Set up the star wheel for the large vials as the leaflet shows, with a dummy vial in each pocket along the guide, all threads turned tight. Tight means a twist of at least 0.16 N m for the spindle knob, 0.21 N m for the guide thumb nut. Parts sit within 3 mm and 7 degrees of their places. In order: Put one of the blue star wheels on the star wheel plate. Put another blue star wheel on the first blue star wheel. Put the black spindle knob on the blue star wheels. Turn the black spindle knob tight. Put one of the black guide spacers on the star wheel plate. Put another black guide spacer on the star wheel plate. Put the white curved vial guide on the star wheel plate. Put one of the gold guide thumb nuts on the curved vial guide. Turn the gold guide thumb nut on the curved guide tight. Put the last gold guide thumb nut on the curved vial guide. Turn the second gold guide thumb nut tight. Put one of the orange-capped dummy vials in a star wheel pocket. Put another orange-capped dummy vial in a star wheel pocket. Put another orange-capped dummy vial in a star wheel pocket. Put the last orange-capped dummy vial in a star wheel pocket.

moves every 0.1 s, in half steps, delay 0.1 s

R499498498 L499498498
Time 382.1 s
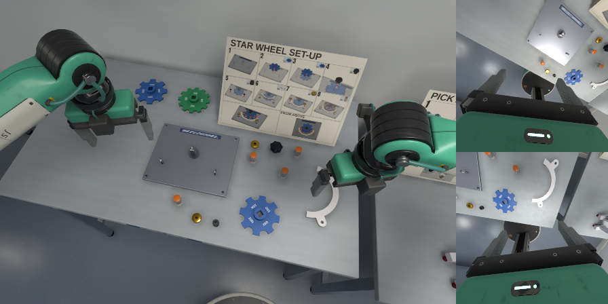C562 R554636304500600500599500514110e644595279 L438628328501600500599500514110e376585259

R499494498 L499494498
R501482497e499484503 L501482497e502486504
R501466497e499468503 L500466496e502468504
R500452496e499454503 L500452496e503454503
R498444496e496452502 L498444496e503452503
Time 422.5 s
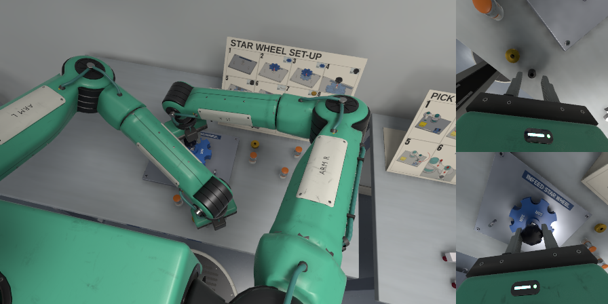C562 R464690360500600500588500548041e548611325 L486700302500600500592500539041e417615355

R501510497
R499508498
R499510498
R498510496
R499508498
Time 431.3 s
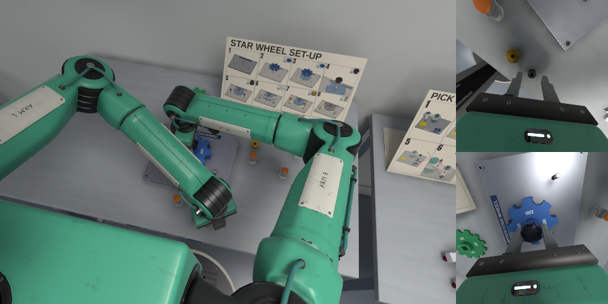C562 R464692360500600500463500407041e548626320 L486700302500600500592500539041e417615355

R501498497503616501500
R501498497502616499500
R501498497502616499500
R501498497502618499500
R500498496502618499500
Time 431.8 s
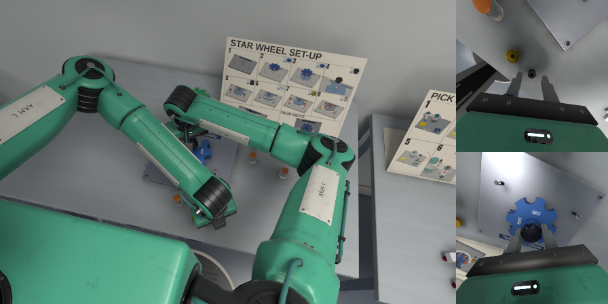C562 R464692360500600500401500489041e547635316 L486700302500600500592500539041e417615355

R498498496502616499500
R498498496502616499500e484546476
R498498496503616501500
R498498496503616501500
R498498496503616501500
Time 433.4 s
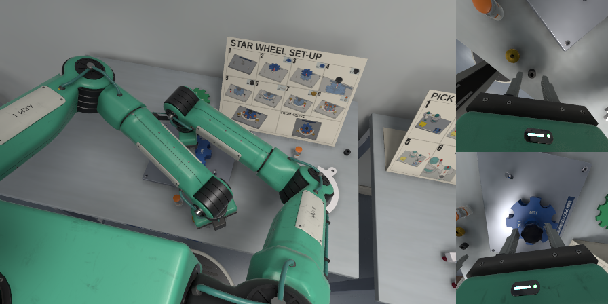C562 R465692360500600500469500595058e542648309 L486700302500600500592500539041e417615355

R497498499498384501500
R497498499498384501500
R499498498499384498500
R499498498499384498500
R499496498498384501500
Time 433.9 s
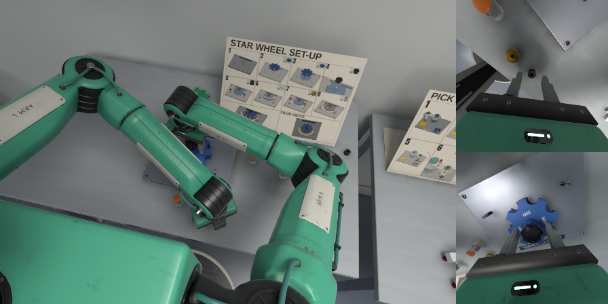C562 R465692360501600500402500518058e546637315 L486700302500600500592500539041e417615355

R499498498498382501500
R497498497500384500500
R497498497500384500500
R498496496499384498500
R499498498499384498500
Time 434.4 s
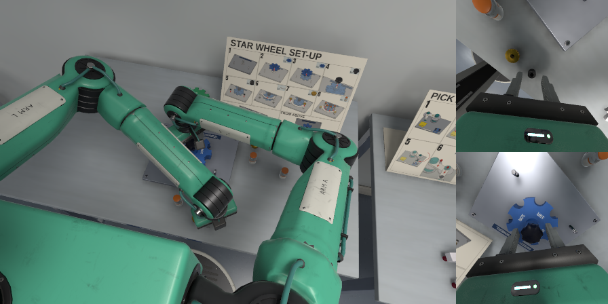C562 R465692360500600500437500422058e548627319 L486700302500600500592500539041e417615355

R497498499497382499500
R497498499498384501500
R499496498498384501500
R498498496499384498500
R497498499500384500500
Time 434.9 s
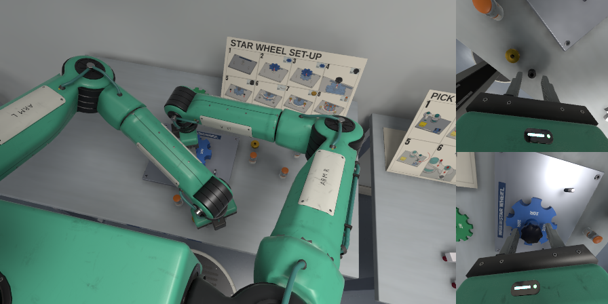C562 R465692360500600500538500408058e549619323 L486700302500600500592500539041e417615355

R499498498498384501500
R499498498497384499500
R499498498499382498500
R499498498500384500500
R499498498500384500500
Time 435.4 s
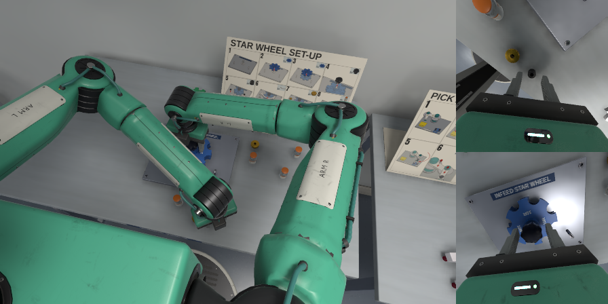C562 R465692360500600500599500490058e548612325 L486700302500600500592500539041e417615355

R499498498499392498500
R497498499499432498500
R499498498500474500460
R499498498500496500460
R499498498500500500460
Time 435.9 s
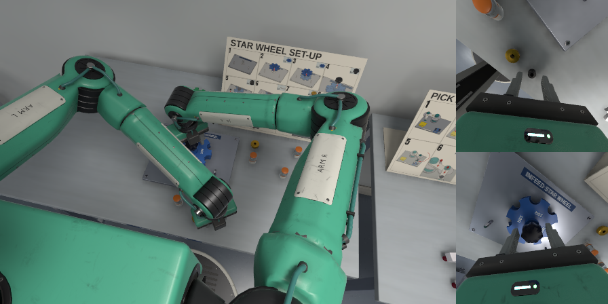C562 R465692360500600500586500551047e548609326 L486700302500600500592500539041e417615355

R499498498500500500460
hold
hold
R499498498500548500500
R499498498500596500500
R499498498500616500500
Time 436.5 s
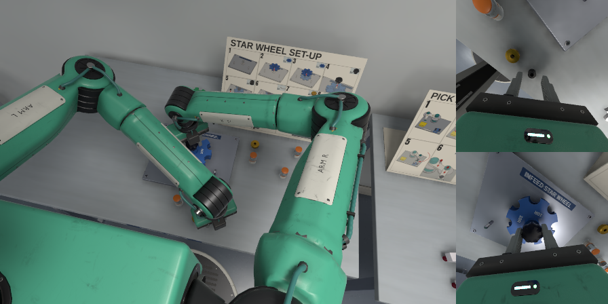C562 R465692360500600500596500529041e548611325 L486700302500600500592500539041e417615355

R499498498502616499500
R499498498502618499500
R500498500503618501500
R500498500503616501500
R502498499503616501500
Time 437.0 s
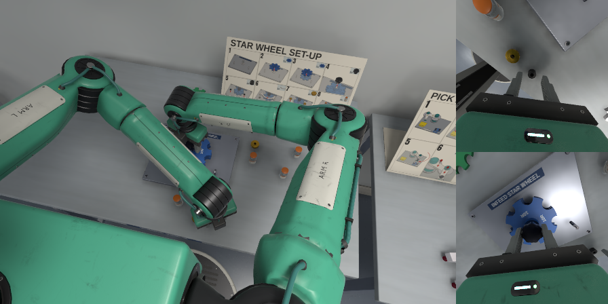C562 R464692360500600500571500430041e548617323 L486700302500600500592500539041e417615355

R502498499503616501500
R501498497502618499500
R501498497504618498500
R501498497504616498500
R501498497504616498500
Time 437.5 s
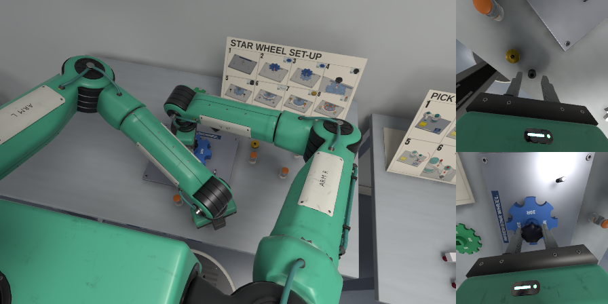C562 R464692360500600499472499404041e548625320 L486700302500600500592500539041e417615355

R501498497504618498500
R501498497504618498500
R500498496504616498500
R500498496504616498500
R500498496501616497500
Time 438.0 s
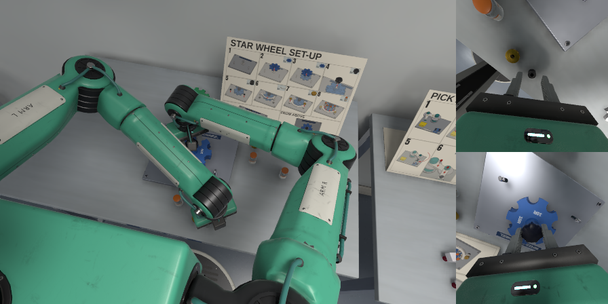C562 R464692360499600500402499479041e547635315 L486700302500600500592500539041e417615355

R500498496501616497500
R498498496501616497500
R498498496502616499500
R498498496502616499500
R498498496502616499500
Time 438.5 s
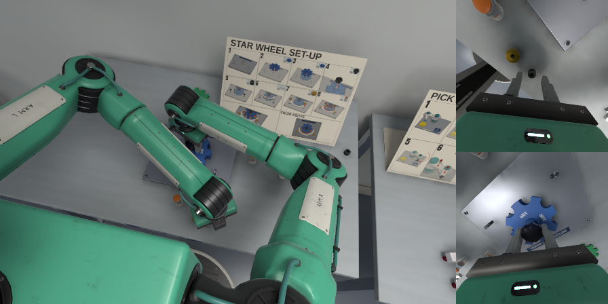C562 R465692360499600500434500575041e544645310 L486700302500600500592500539041e417615355

R497498497502610499500
R497498497502570499500
R497498497500526500516
hold
hold
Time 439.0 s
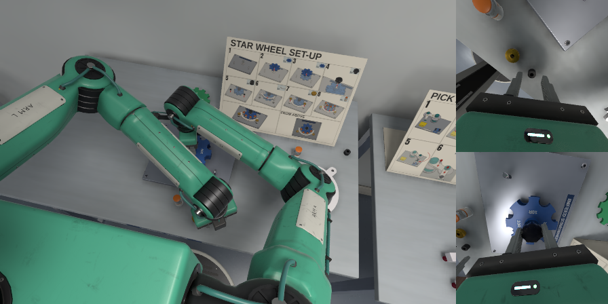C562 R465692360500600499492501600051e541650307 L486700302500600500592500539041e417615355

R497498499502498499500
hold
hold
R499500498500452500500
R499498498500404500500
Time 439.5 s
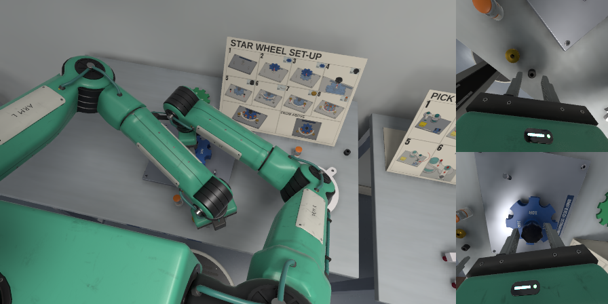C562 R465692360500600500488500599057e542649308 L486700302500600500592500539041e417615355

R500498500499386498500
R497498499497384499500
R497498497497384499500
R497498497500384500500
R499498498500384500500e511468515
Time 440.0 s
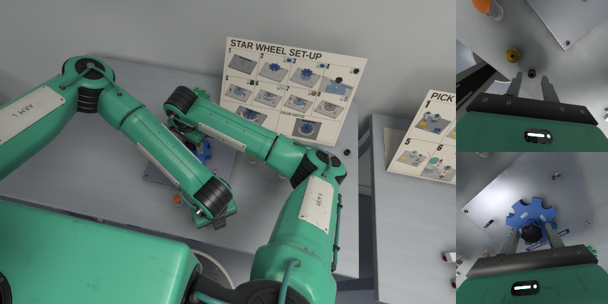C562 R464692360500600500408500539057e546638314 L486700302500600500592500539041e417615355

R499496498498384501500
R499496498497384499500
R497498499499382498500
R497498497500382500500
R498498496498384501500
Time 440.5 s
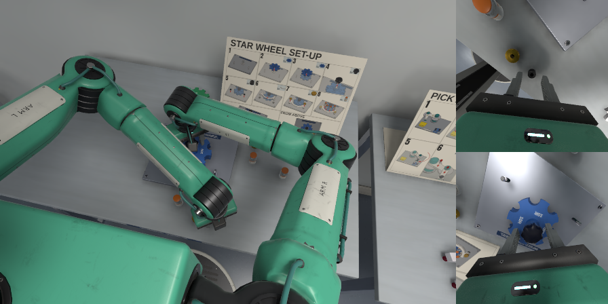C562 R464692360501600500422501437057e548629318 L486700302500600500592500539041e417615355

R499498498498384501500
R499498498499384498500
R499498498499384498500
R497498499500384500500
R499498498498384501500
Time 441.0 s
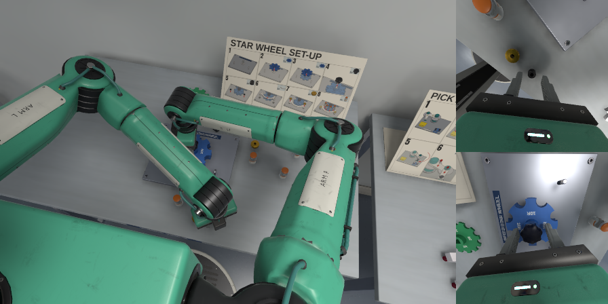C562 R465692360500600500518500402057e549620322 L486700302500600500592500539041e417615355

R498498496497384499500
R499496498499384498500
R499498498500384500500
R499498498500382500500
R499498498499382498500
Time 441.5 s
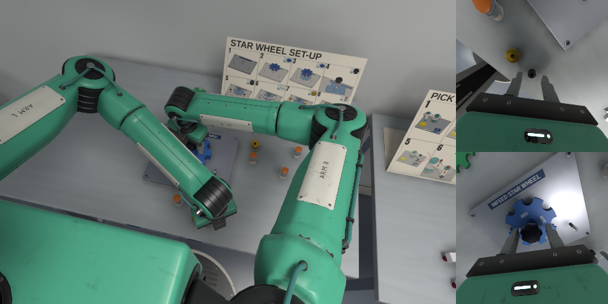C562 R465692360500600500595500468057e549613324 L486700302500600500592500539041e417615355

R497498499499384498500
R499498498497392499500
R497498499500432500500
R499498498500474500460
R499498498500496500460
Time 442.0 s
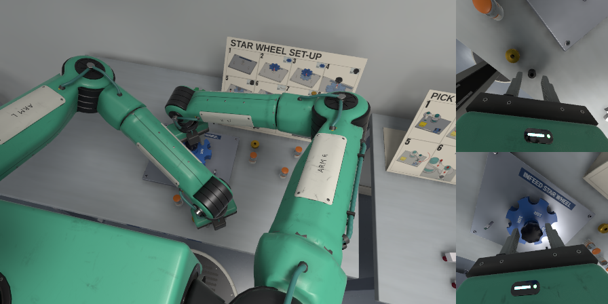C562 R465692360500600500587500550057e548608326 L486700302500600500592500539041e417615355

R499498498500500500460
R499498498500502500490
R499498498500502500490
R499498498500500500490
hold
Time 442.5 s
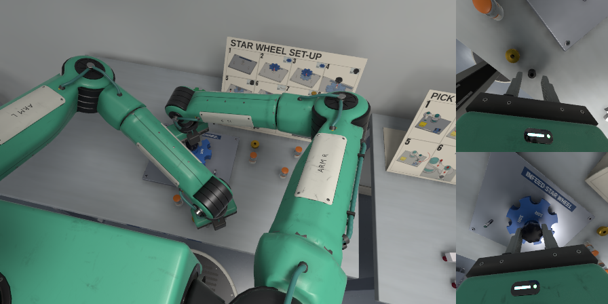C562 R465692360500600500586500550041e548608326 L486700302500600500592500539041e417615355

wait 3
R499498498500548500500
R499498498500596500500
R499498498500616500500
R499498498502616499500
R499498498502616499500
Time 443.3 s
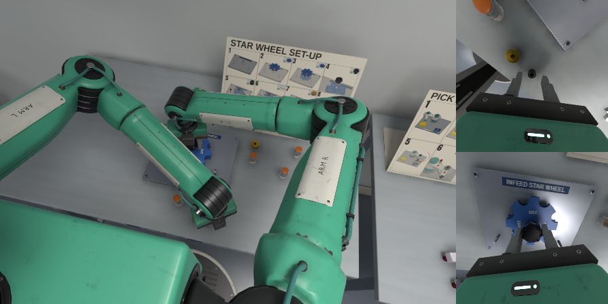C562 R464692360500600500599500487041e548613325 L486700302500600500592500539041e417615355

R499498498501616502500
R501498497501618502500
R501498497503618501500
R501498497503616501500
R501498497503616501500
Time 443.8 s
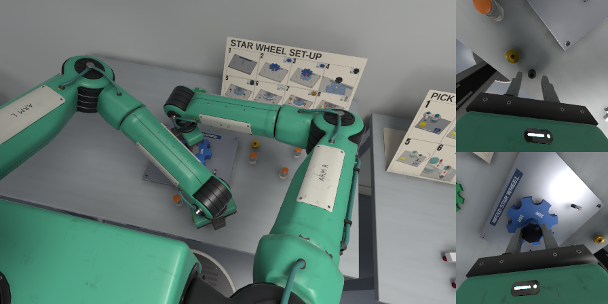C562 R464692360500600499536499407041e548620322 L486700302500600500592500539041e417615355

R501498497503616501500
R501498497503616501500
R501498497504618498500
R500498496504618498500
R500498496504616498500
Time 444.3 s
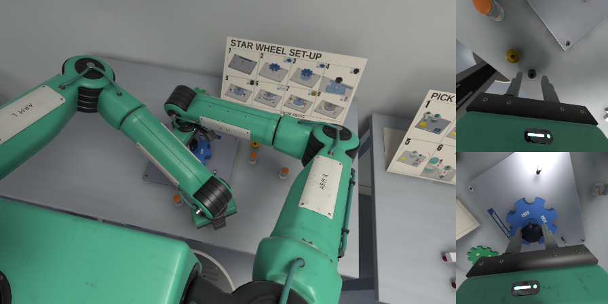C562 R464692360500600499435499424041e548629318 L486700302500600500592500539041e417615355

R500498496504616498500
R500498496504616498500
R500498496501616497500
R498498496501616497500
R498498494501616497500
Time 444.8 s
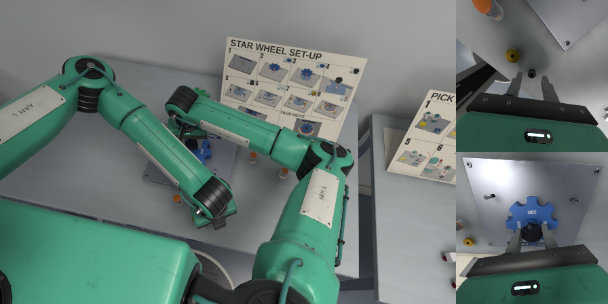C562 R465692361499600500402499521041e547638313 L486700302500600500592500539041e417615355

R498498494501616497500
R498498496500616500500
R497498497500618500500
R497498497500610500500
R497498497500568500500
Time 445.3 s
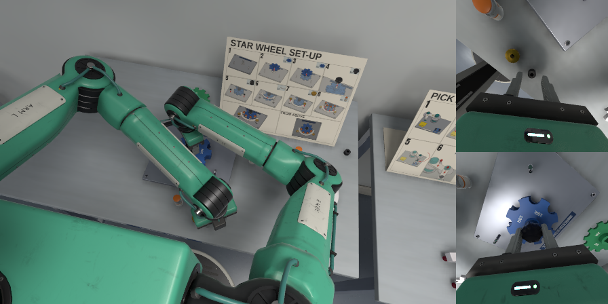C562 R465692360500600500472500596041e542649308 L486700302500600500592500539041e417615355

R497498497500526500516
hold
hold
hold
hold
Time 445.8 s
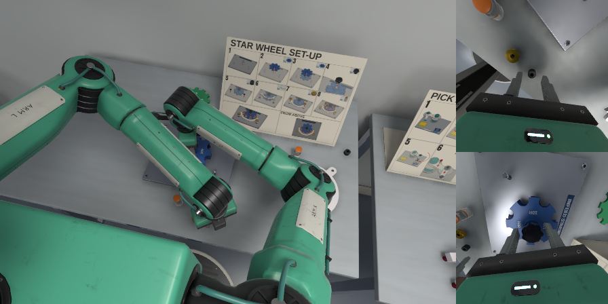C562 R465692360500600500492500600057e541650307 L486700302500600500592500539041e417615355

hold
R497498499500452500500
R497498499500404500500
R500498500500384500500
R499498498499384498500
R499498498499384498500
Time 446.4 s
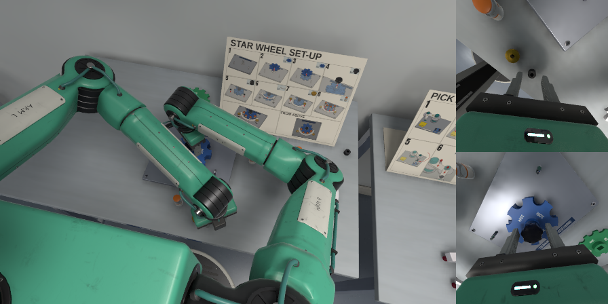C562 R465692360500600500425500566057e545642312 L486700302500600500592500539041e417615355

R497498497497384499500
R497498499498384501500
R497498499498384501500
R499498498500384500500
R498496496500382500500
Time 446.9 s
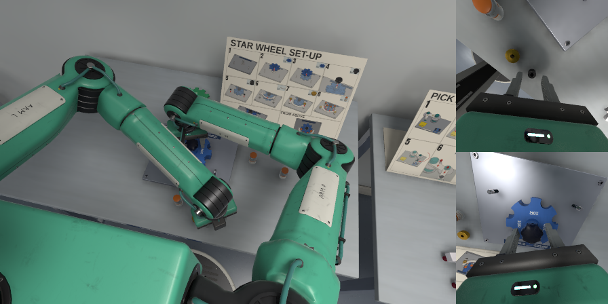C562 R465692360500600500406500466057e548632317 L486700302500600500592500539041e417615355

R498496496499382498500
R499498498499384498500
R497498499497384499500
R497498499498384501500
R498498496498384501500
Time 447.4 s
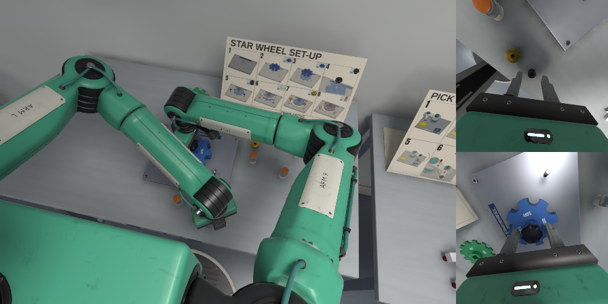C562 R464692360500600500486500401057e549622321 L486700302500600500592500539041e417615355

R499498498500384500500
R499498498500384500500
R499498498499384498500
R499498498499384498500
R497498499499382498500
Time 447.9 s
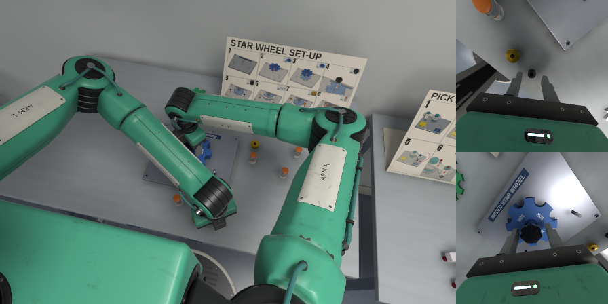C562 R465692360500600501580500440057e549615324 L486700302500600500592500539041e417615355

R497498499497382499500
R499498498497384499500
R499498498500384500500
R499498498500392500500
R499498498499432498500
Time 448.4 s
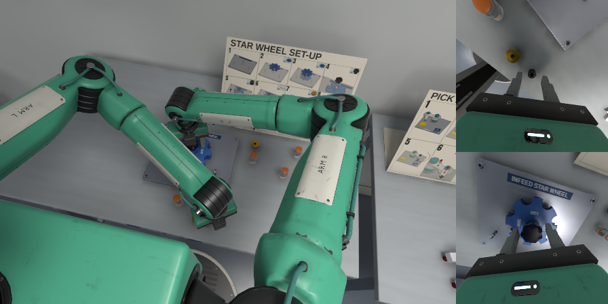C562 R465692360500600500592500540057e548609326 L486700302500600500592500539041e417615355

R499498498499474498478
R497498499500496500500
hold
hold
hold
hold
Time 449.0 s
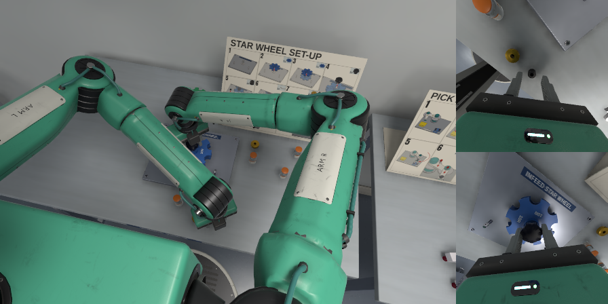C562 R465692360500600500586500550041e547608326 L486700302500600500592500539041e417615355

R499498498500548500500 L498514496
R497498499501596502500 L498530496
R499498498503616501500 L498534496
R499498498503616501500 L498526496
R499498498501616502500 L499520498
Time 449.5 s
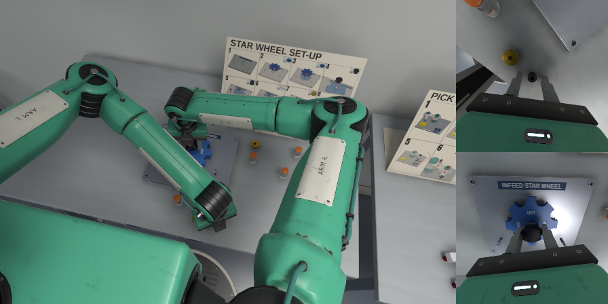C562 R465692360500600500597500476041e548612325 L486707302500600500592500539041e417619354

R499498498501616502500 L499514498
R499498498503616501500 L499508498
R499498498503618501500
R499498498503618501500
R501498497503616501500
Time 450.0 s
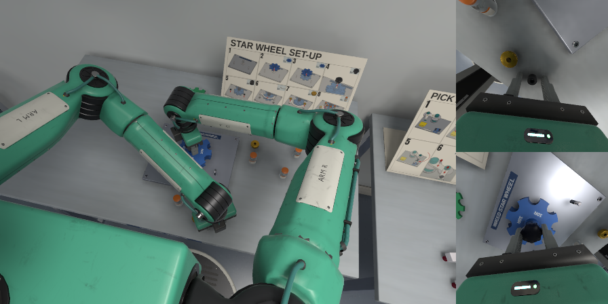C562 R464692360501600499526499403041e548620322 L486708302500600500592500539041e417619353

R501498497503616501500
R501498497504618500500
R501498497504618500500
R501498497504616500500
R501498497502616499500
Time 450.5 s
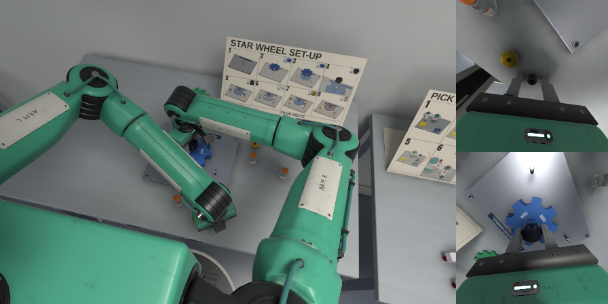C562 R464692360500600500427499432041e548628319 L486708302500600500592500539041e417619353

R500498496502616499500
R500498496502616499500
R500498496502616499500
R500498496502616499500
R498498496502616499500
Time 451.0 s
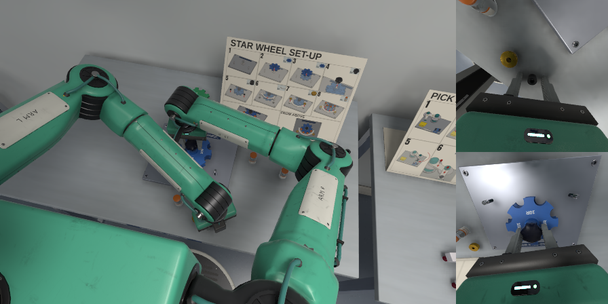C562 R465692360500600500405500532041e546638314 L486708302500600500592500539041e417619353

R498498496502616499500
R498498494502616499500
R498498494501618502500
R498498496501612502500
R502498499500572500500
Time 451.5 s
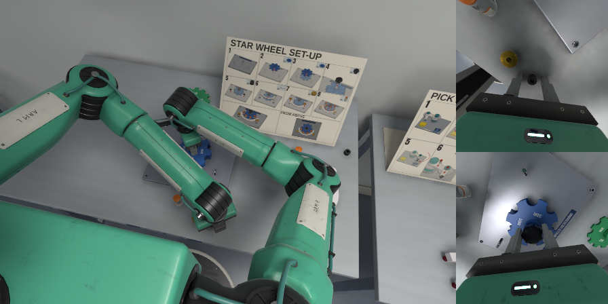C562 R464692360500600500479500598042e542648308 L486708302500600500592500539041e417619353

hold
R499498498499506498500
hold
hold
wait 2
L499508498500500500460
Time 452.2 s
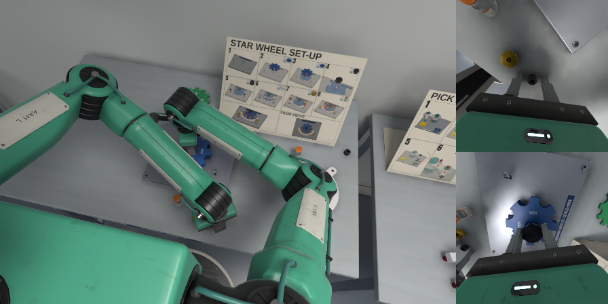C562 R465692360500600500491500600041e542649308 L486708302500600500592500539041e417619353

L499508498500500500460
L499508498500500500466
R499498498500500500500 L500498500500500500504
hold
hold
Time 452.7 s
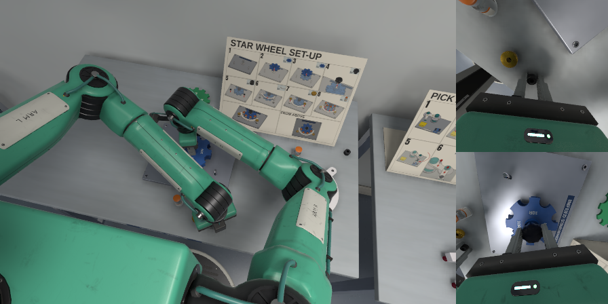C562 R465692360500600500491500600041e542649308 L486708302500600500592500540023e417619354

hold
hold
L499500498500500500477
hold
hold
hold
